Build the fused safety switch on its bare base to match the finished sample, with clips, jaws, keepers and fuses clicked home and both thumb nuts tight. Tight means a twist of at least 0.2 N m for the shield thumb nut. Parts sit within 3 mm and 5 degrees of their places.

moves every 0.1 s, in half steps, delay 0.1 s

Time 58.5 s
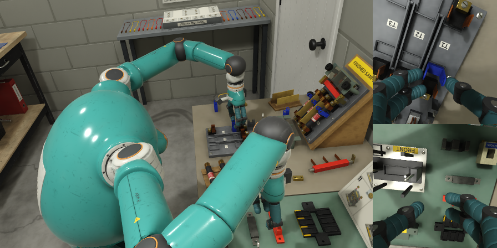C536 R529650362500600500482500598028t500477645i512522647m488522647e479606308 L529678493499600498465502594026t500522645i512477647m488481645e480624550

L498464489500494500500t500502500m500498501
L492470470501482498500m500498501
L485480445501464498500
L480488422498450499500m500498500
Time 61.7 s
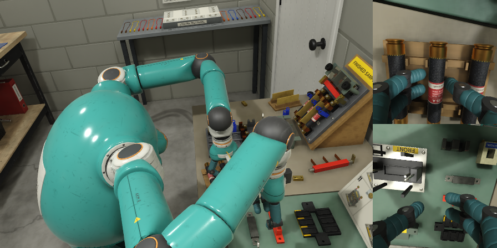C536 R529650362500600500482500598028t500477645i512522647m488522647e479606308 L514687430507600501402507482023t500520645i512481647m488480646e501622503

Lt500496500i500504500m500505500
Lt500497499i500502499m500502499
Lt500494497i500505498m500504498
Lt500490496i500508497m500507497
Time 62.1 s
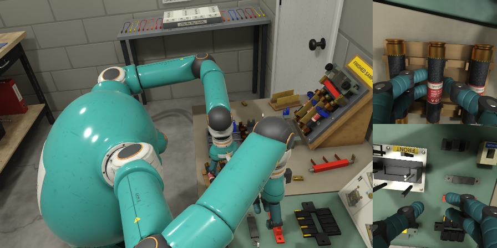C536 R529650362500600500482500598028t500477645i512522647m488522647e479606308 L514687430507600501402507482016t500517645i512484647m488484646e501622503

hold
hold
L499482502m500507498
L499464504500504500500
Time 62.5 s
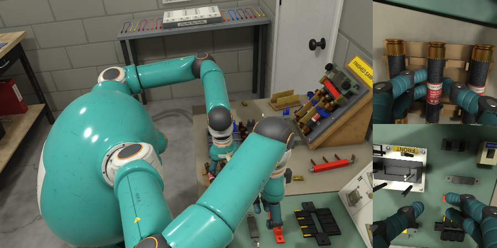C536 R529650362500600500482500598028t500477645i512522647m488522647e479606308 L514687430507600501402507482014t500516645i512485646m488484646e501622503

L502456521500518500500
L503460540500532500500
L505466561500548500500
L506470576500562500500
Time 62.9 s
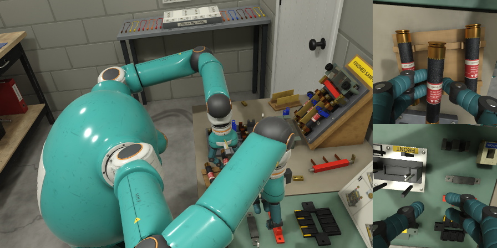C536 R529650362500600500482500598028t500477645i512522647m488522647e479606308 L514678436507600500400507499014t500516645i512485646m488484646e500618509

L507476586500570500500
L507482589500570500500e467496587
L508486587502572501500e462498586
L509486586500572500500e460500575
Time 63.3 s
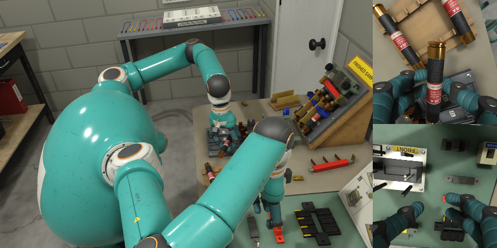C536 R529650362500600500482500598028t500477645i512522647m488522647e479606308 L515673455506600496412507547014t500516645i512485646m488484646e494617527

L508490587500572500500
L508492587500572500500
L507496586502572501500
L508498585502570501500
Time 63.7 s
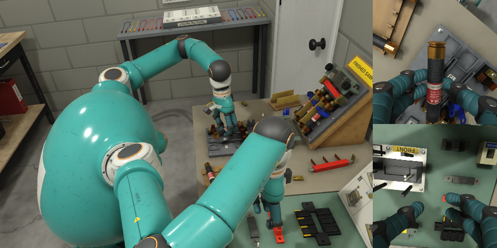C536 R529650362500600500482500598028t500477645i512522647m488522647e479606308 L517672471504600494443508582014t500516645i512485646m488484646e485619543

L507504579500564500500
L506508566500556500500
L503512547500540500500
L502512528500526500500
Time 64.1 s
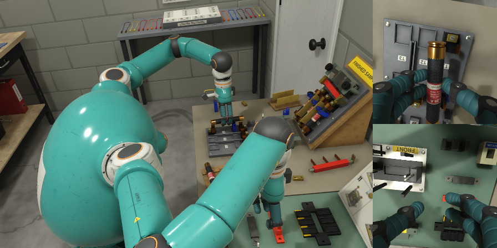C536 R529650362500600500482500598028t500477645i512522647m488522647e479606308 L518672489501600493490507599014t500516645i512485646m488484646e476621554

L501508513
hold
L500500500503500500500
hold
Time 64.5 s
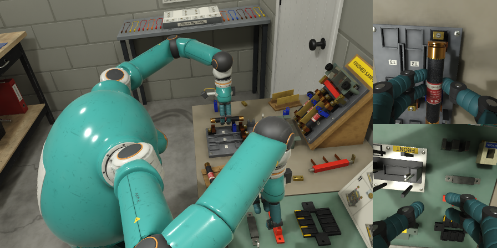C536 R529650362500600500482500598028t500477645i512522647m488522647e479606308 L518674492500600493498507600014t500516645i512485646m488484646e474622556

L500500500500500500500
hold
hold
L500508500
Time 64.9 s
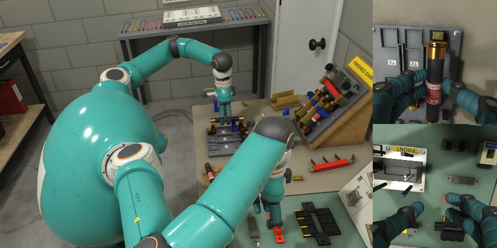C536 R529650362500600500482500598028t500477645i512522647m488522647e479606308 L518674492500600493498507600014t500516645i512485646m488484646e474622556

L498516499500500503500
L498522499500500507500
L501522498500500507500
L501522498e506506495
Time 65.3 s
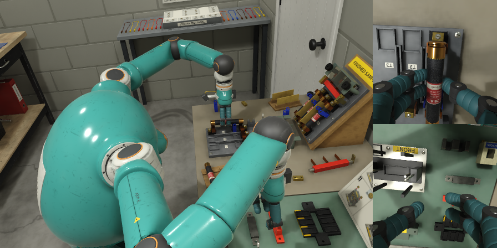C536 R529650362500600500482500598028t500477645i512522647m488522647e479606308 L518678492497600493498507600014t500516645i512485646m488484646e474624555

L500518500e501502498
L502510501500500500500
L504506501
L503508500500500497500
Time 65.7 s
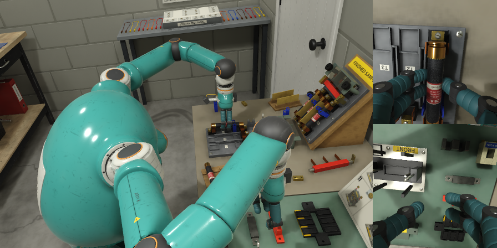C536 R529650362500600500482500598028t500477645i512522647m488522647e479606308 L518681492496600493498507600014t500516645i512485646m488484646e475625555

L500508500500500493500
L498508499500500490500
L498508499500500490500
L498504499499500494500
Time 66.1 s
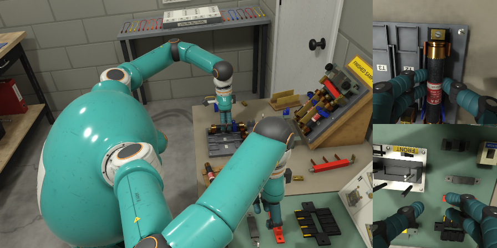C536 R529650362500600500482500598028t500477645i512522647m488522647e479606308 L518683492501600493498507600014t500516645i512485646m488485646e474626556

hold
hold
L500500500t500496499i500504499m500504499
Lt500499500i500499500m500499500
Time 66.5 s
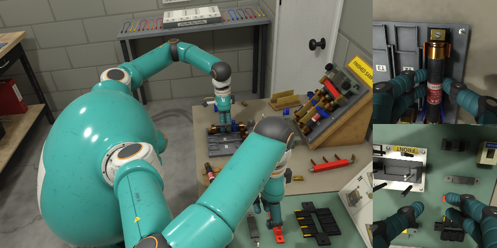C536 R530650362500600500482500598028t500477645i512522647m488522647e479606308 L518683492503600493498507600014t500516645i512485646m488485646e473626556

Lt500501500i500498500m500498500
Lt500502500i500497500m500497500
hold
Li500499500m500499500
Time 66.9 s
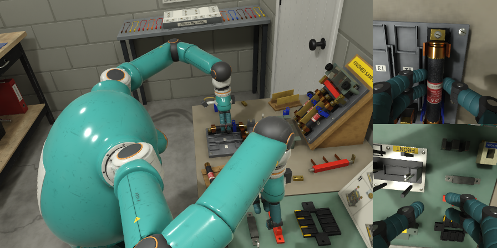C536 R529650362500600500482500598028t500477645i512522647m488522647e479606308 L518683492502600493498507600018t500518645i512483646m488483646e473626556

L500498500
L500492500
L500490500t500496500i500504500m500504500
hold
Lt500501500i500504500m500504500
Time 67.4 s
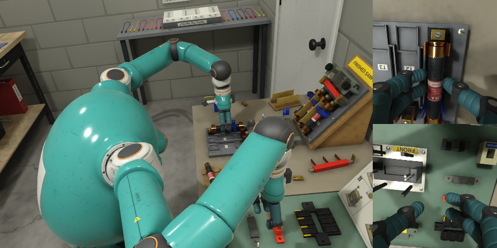C536 R529650362500600500482500598028t500477645i512522647m488522647e479606308 L518682492503600493498507600020t500519645i512482646m488482646e473626556

Lt500486494i500510496m500509496
Lt500472485i500520491m500519491
Lt500466479i500524487m500524488
L500504500t500468481i500524488
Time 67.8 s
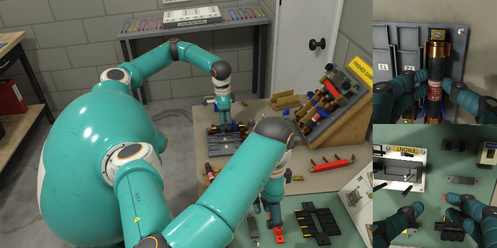C536 R529650362500600500482500598028t500477645i512522647m488522647e479606308 L518682492502600493498507600014t500516645i512485646m488486646e473626556

L500508500t500468481i500525488m500524488
L500512500t500467480i500526487m500526487
L500518500i500527487
L500522500
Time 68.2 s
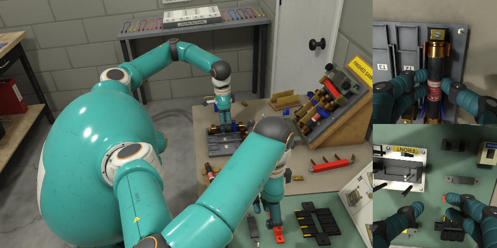C536 R529650362500600500482500598028t500477645i512522647m488522647e479606308 L518682492503600493498507600013t500515644i512485646m488486646e473626556

L500528500t500466479i500527486m500527487
L501530498
L501532498t500465478i500529486m500528486
L501534498t500464477i500529485
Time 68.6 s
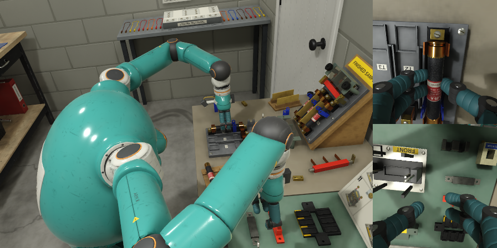C536 R529650362500600500482500598028t500477645i512522647m488522647e479606308 L518682492504600493498507600012t500515644i512485645m488485645e473626556

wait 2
L501522498t500480491i500516494m500515494
L500512497t500501500i500501500m500501500
L501506498t500502500i500499500m500499500
L501504498i500498500m500498500
Li500499500m500499500
